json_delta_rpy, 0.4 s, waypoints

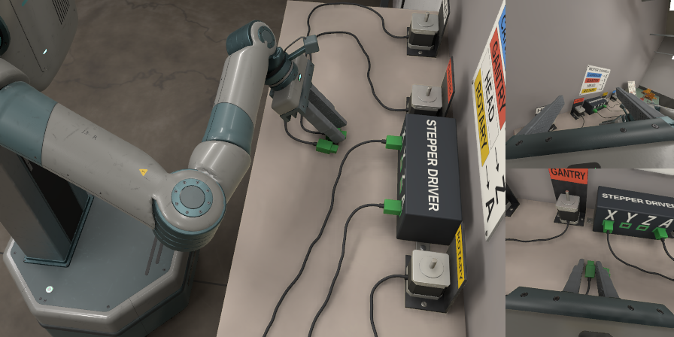R 681 -45 21, 66 -4 -75, -6 -100 0, 28. L 635 302 332, 63 -77 -7, -68 -59 44, 128. Camera 637 -783 870, -11 59 -80, 99 13 -3

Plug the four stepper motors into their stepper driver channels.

{"right": {"position": {"x": -15.0, "y": 2.5, "z": -1.9}}, "left": {"position": {"x": 0.1, "y": -0.2, "z": 0.0}, "rotation": {"roll": 0.1, "pitch": -0.1, "yaw": 0.0}}}
